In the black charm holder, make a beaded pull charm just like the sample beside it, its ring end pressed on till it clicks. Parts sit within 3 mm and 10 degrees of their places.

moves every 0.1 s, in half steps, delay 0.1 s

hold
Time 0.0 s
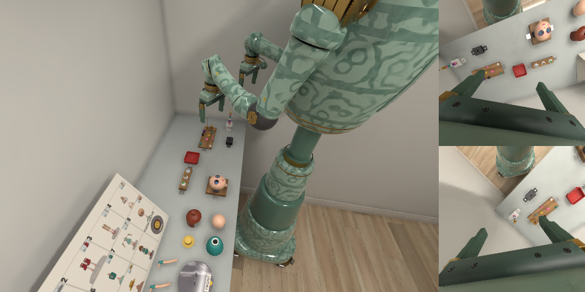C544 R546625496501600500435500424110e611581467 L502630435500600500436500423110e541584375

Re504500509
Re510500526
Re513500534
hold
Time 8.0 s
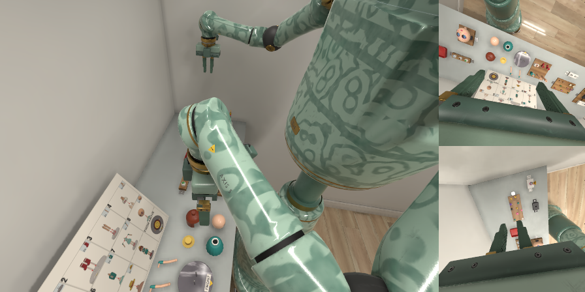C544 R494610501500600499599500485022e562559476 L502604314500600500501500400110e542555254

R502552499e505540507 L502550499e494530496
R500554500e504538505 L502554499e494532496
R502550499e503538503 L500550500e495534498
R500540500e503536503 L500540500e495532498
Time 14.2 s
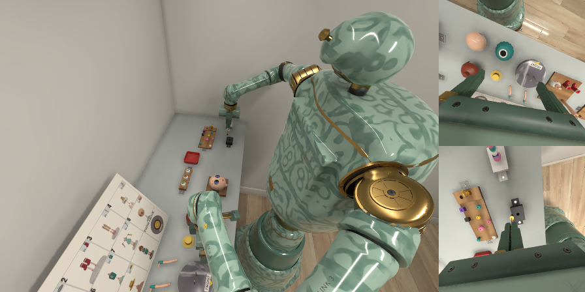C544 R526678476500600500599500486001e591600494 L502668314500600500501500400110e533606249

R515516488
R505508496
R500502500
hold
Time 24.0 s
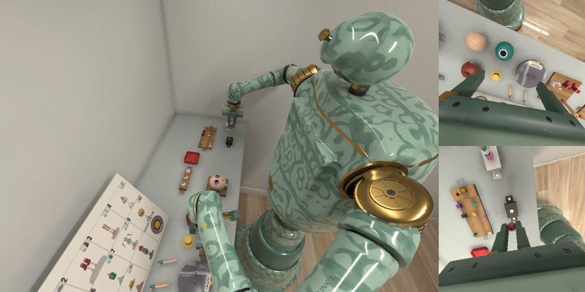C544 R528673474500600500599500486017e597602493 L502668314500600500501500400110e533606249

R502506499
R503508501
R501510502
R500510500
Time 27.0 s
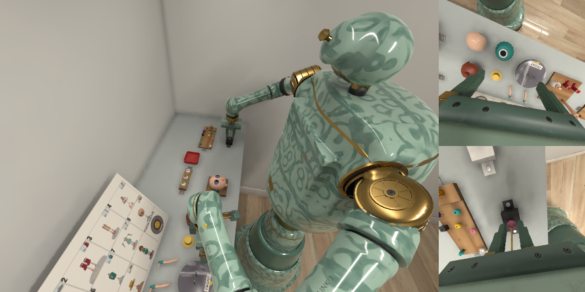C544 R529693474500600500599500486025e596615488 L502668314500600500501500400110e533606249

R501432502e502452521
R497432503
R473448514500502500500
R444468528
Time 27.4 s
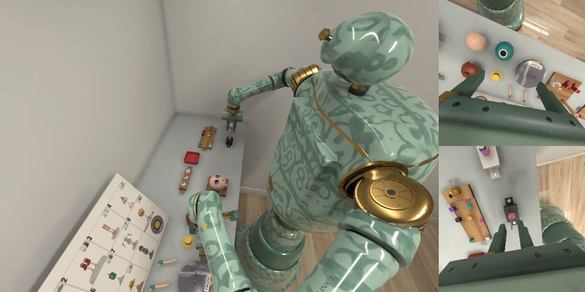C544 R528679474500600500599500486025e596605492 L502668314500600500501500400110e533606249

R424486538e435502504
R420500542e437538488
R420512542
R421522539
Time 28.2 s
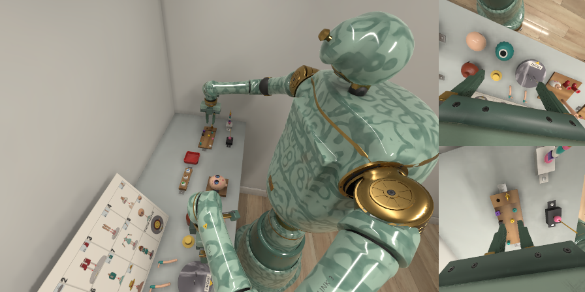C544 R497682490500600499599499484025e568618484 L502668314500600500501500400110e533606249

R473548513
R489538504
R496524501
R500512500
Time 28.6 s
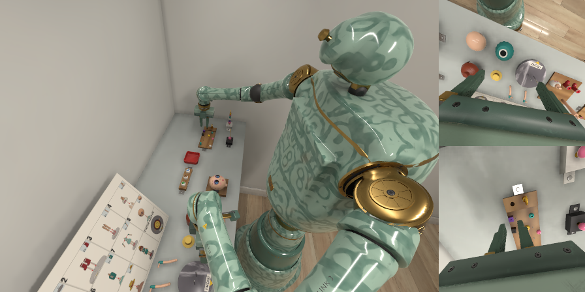C544 R490691493500600499599499484025e559623477 L502668314500600500501500400110e533606249

hold
hold
hold
R500514500
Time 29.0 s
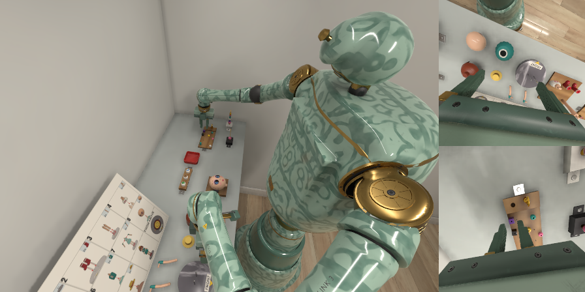C544 R490693493500600500599500484025e559624477 L502668314500600500501500400110e533606249

R500528500500498500500
R499532498
R502524499
R502516499
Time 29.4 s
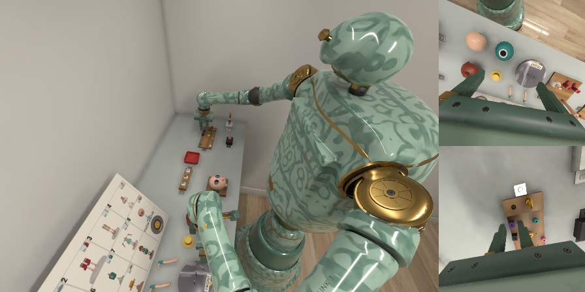C544 R490699493500600500599500485025e557625475 L502668314500600500501500400110e533606249

hold
R500502500
R500500500
R500500500500500500475
hold
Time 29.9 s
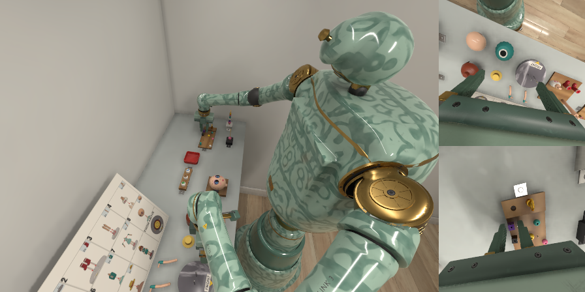C544 R490700493500600500599500485025e557626474 L502668314500600500501500400110e533606249

hold
hold
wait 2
R502484499
R504468499
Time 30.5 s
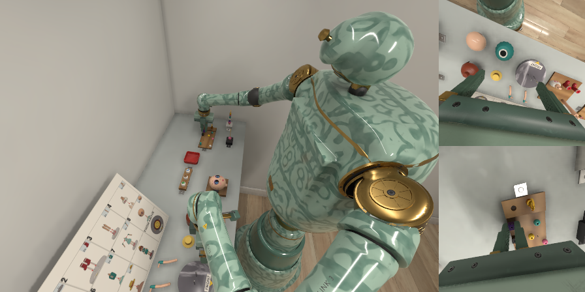C544 R490700493500600500599500485012e557626474 L502668314500600500501500400110e533606249

R511444496
R524426489
R542422480
R558428471
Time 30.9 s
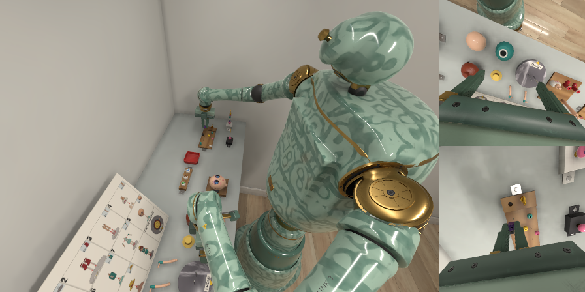C544 R492689492500600501599501485012e563622479 L502668314500600500501500400110e533606249

R571438466
R577448462e570440544
R581460460
R583470460e560422533
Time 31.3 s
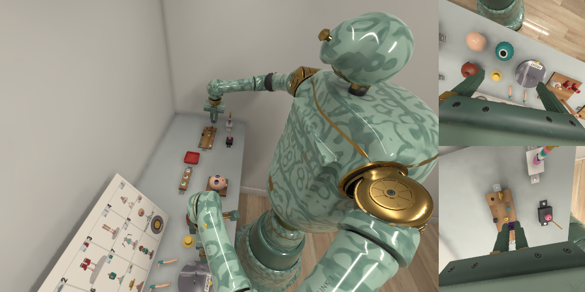C544 R506675485499600501599501485012e578611490 L502668314500600500501500400110e533606249

R580480457e558446518
R576490458e561484502
R561500468e554506494
R542508482
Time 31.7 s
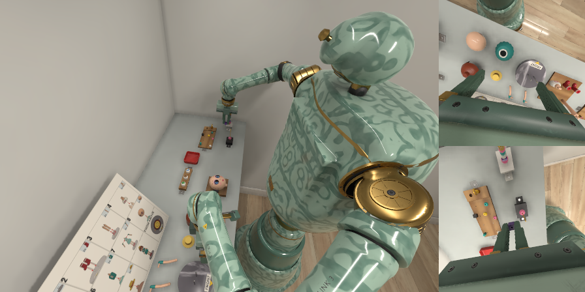C544 R523671476499600500599501486012e591600494 L502668314500600500501500400110e533606249

R522510490
R507506497
R502504499
hold
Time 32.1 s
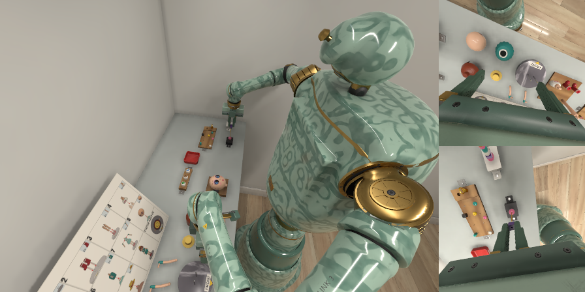C544 R528672474500600500599500486012e597602493 L502668314500600500501500400110e533606249

hold
hold
R500502500
R500506500
R502508499
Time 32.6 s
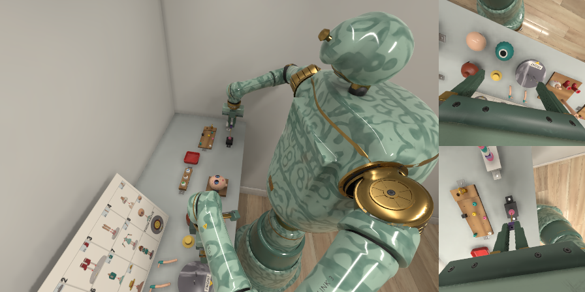C544 R528673474500600500599500486012e597602493 L502668314500600500501500400110e533606249

R502510499
R500510500
R500510500
R500510500
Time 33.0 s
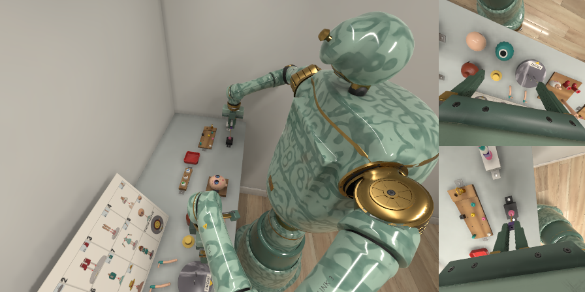C544 R529675474500600500599500486012e596603493 L502668314500600500501500400110e533606249

R500512500
R500510500
hold
hold
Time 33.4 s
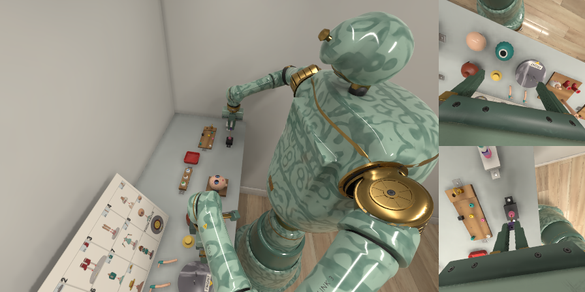C544 R528678474500600500599500486012e596604493 L502668314500600500501500400110e533606249

hold
R502516499
R502534499
R500544500
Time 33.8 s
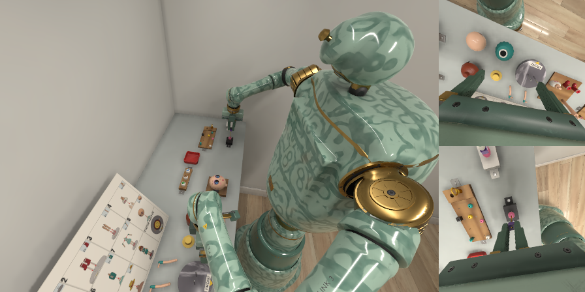C544 R529680474500600500599500486012e596605492 L502668314500600500501500400110e533606249

R500548500
R500542500
R500532500
R500518500
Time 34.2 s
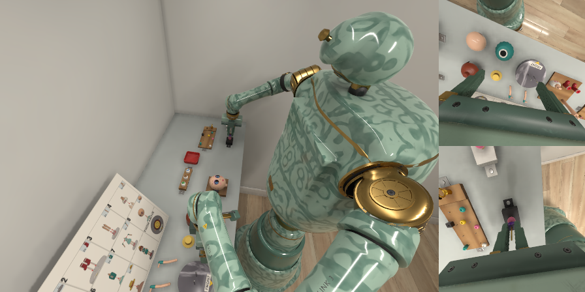C544 R529690474500600500599500486012e595611490 L502668314500600500501500400110e533606249

R500508500500500500514
hold
hold
hold
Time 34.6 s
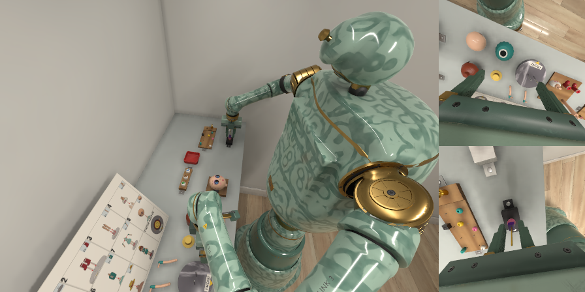C544 R529692474500600500599500486026e595613489 L502668314500600500501500400110e533606249

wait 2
R500480500
R500456500500498500500e503472514
R501436502500488500500e503454520
R497428499500476500500e498446522
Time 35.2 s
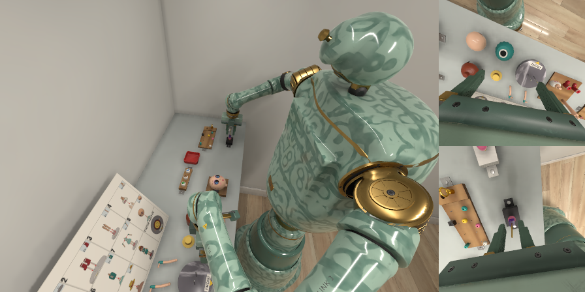C544 R529686474500600500599500487026e595610490 L502668314500600500501500400110e533606249

R472442483500470500500
R446466471500468500500e441490508
R430492469500470500500e437540488
R427514466500472500500e441576469
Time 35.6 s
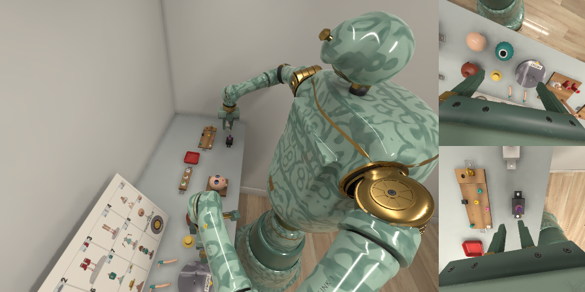C544 R521675470500600501600500509026e589603494 L502668314500600500501500400110e533606249

R426530464498470501500e439586457
R428540463499470503500e439580448
R438552468501470502500e449570447
R455560477501468502500
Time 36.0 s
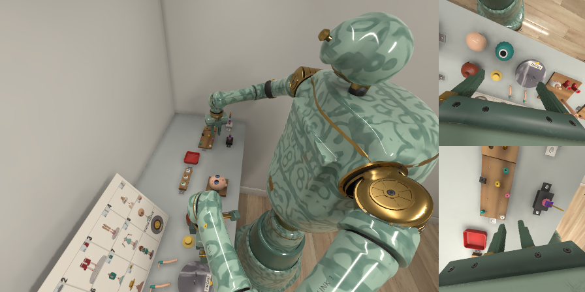C544 R506683462500600500595500531026e576620485 L502668314500600500501500400110e533606249

R473556487501468502500
R489542494501472502500
R497526499501482502500
R500512500501492502500
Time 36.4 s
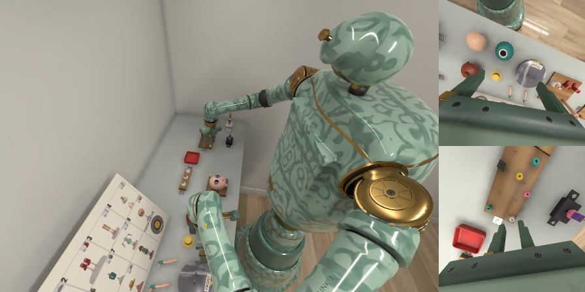C544 R500694460501600500586500551026e570628477 L502668314500600500501500400110e533606249

hold
hold
hold
R503514501500496500500
R503528501500490500500
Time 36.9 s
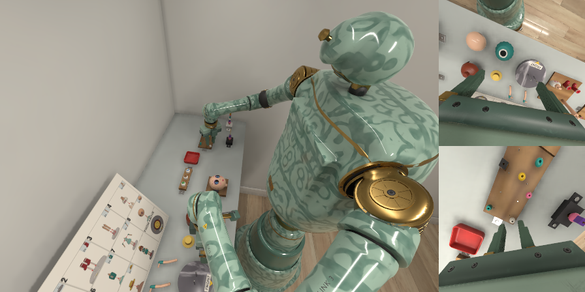C544 R500694460500600500585500553026e570629476 L502668314500600500501500400110e533606249

R503532501500488500500
R503526501500490500500
R500516500500494500500
R499506498
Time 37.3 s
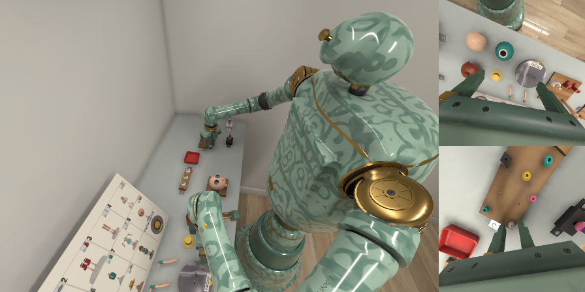C544 R501701460500600500581500559026e570631474 L502668314500600500501500400110e533606249

hold
hold
R501500502500500500474
hold
